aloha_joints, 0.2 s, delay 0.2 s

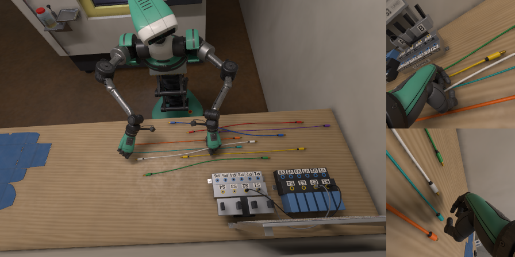R joints 125 17 -123 64 -111 70 -139, 727 -202 42, 0 -58 -81, 100 0 0, 5, tips 18 32 106, 18 61 108, 6 43 74, -10 41 66, -21 39 59. L joints 101 46 -83 73 67 -61 45, 719 264 3, 3 -13 -99, -98 -18 0, 8, tips 18 -30 106, 18 -64 108, 6 -44 74, -10 -40 66, -21 -39 60. Torso joints 156. Base. Camera 1085 210 1003, -45 -3 -89, 3 100 -5
[1.756, 0.796, -1.444, 1.277, 1.175, -1.062, 0.782, 0.09, 0.018, -0.030, 0.106, 0.018, -0.064, 0.108, 0.006, -0.044, 0.074, -0.010, -0.040, 0.066, -0.021, -0.039, 0.060, 2.182, 0.289, -2.146, 1.120, -1.932, 1.230, -2.428, 0.05, 0.018, 0.032, 0.106, 0.018, 0.061, 0.108, 0.006, 0.043, 0.074, -0.010, 0.041, 0.066, -0.021, 0.039, 0.059, 0.156, 0.000, 0.000, 0.000]

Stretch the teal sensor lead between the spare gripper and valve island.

[1.739, 0.796, -1.447, 1.277, 1.165, -1.045, 0.788, 0.09, 0.018, -0.030, 0.107, 0.017, -0.064, 0.108, 0.006, -0.044, 0.075, -0.010, -0.040, 0.066, -0.021, -0.039, 0.060, 2.162, 0.216, -2.176, 1.080, -1.965, 1.261, -2.438, 0.05, 0.018, 0.032, 0.106, 0.018, 0.061, 0.108, 0.006, 0.044, 0.073, -0.010, 0.041, 0.066, -0.021, 0.040, 0.059, 0.156, 0.000, 0.000, 0.000]
